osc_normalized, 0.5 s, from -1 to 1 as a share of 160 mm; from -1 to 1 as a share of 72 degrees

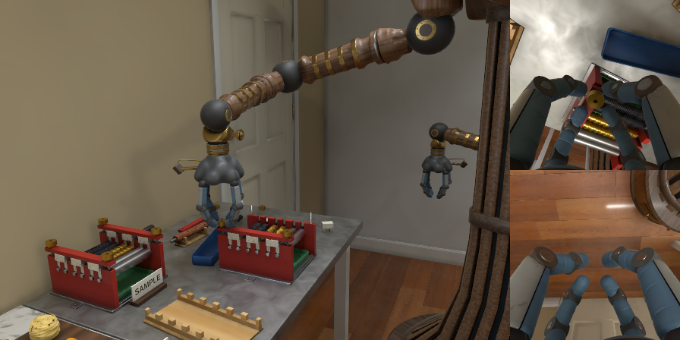R 421 -357 725, 0 -1 -100, 32 95 -1, 31, tips 0 -25 178, 26 0 179, 0 26 178, -26 0 179. L 295 822 911, 0 0 -100, 98 19 0, 37, tips 0 28 179, 28 0 179, 0 -28 179, -28 0 179. Base. Camera -685 1362 1309, 81 -54 -23, -56 -83 -3

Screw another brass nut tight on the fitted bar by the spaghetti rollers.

[0.000, 0.000, 0.000, 0.000, 0.000, 0.000, 0.68, 0.000, 0.000, 0.000, 0.000, 0.000, 0.000, 0.000, 0.000, 0.000, 0.000, 0.000, 0.000, 0.001, -0.001, 0.005, -0.002, 0.005, 0.719, 0.62, 0.000, 0.000, 0.000, 0.000, 0.000, 0.000, 0.000, 0.000, 0.000, 0.000, 0.000, 0.000, 0.000, 0.000, 0.000]
